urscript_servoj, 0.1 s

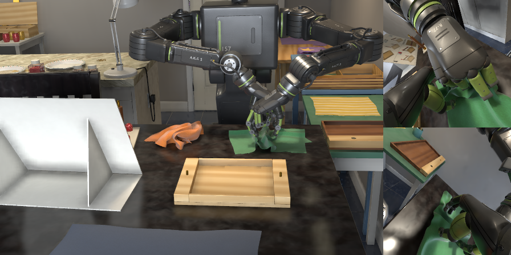R joints 88 18 -100 102 85 -43 -8, 403 95 955, 10 1 -100, -1 100 1, 43, tips 15 18 124, 24 75 125, 6 76 126, -10 41 66, -22 39 59. L joints 82 40 -89 90 110 -59 -48, 486 94 956, 1 1 -100, 0 100 1, 42, tips 15 -18 125, 24 -76 126, 6 -75 125, -10 -40 66, -21 -40 59. Torso joints 456. Base. Camera 1840 70 1482, -93 -14 -35, -13 99 -4
servoj([1.5408, 0.3099, -1.7374, 1.7730, 1.4873, -0.7433, -0.1340]) # right
rq_move(142) # right
set_thumb([0.015, 0.018, 0.124]) # right
set_index([0.024, 0.075, 0.125]) # right
set_middle([0.006, 0.076, 0.126]) # right
set_ring([-0.010, 0.041, 0.066]) # right
set_little([-0.022, 0.039, 0.059]) # right
servoj([1.4244, 0.6984, -1.5495, 1.5698, 1.9119, -1.0223, -0.8425]) # left
rq_move(144) # left
set_thumb([0.015, -0.018, 0.125]) # left
set_index([0.024, -0.076, 0.126]) # left
set_middle([0.006, -0.075, 0.125]) # left
set_ring([-0.010, -0.040, 0.066]) # left
set_little([-0.021, -0.040, 0.059]) # left
set_torso([0.456])
set_base([0.000, 0.000, 0.0000])

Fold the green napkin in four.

servoj([1.5901, 0.3461, -1.7049, 1.7926, 1.5735, -0.7848, -0.1664]) # right
rq_move(141) # right
set_thumb([0.015, 0.017, 0.124]) # right
set_middle([0.006, 0.076, 0.125]) # right
set_little([-0.021, 0.039, 0.059]) # right
servoj([1.4662, 0.7294, -1.5288, 1.5834, 1.9373, -1.0656, -0.8231]) # left
rq_move(142) # left
set_index([0.024, -0.075, 0.126]) # left
set_middle([0.006, -0.076, 0.125]) # left
set_torso([0.458])
set_base([0.000, 0.000, 0.0003])
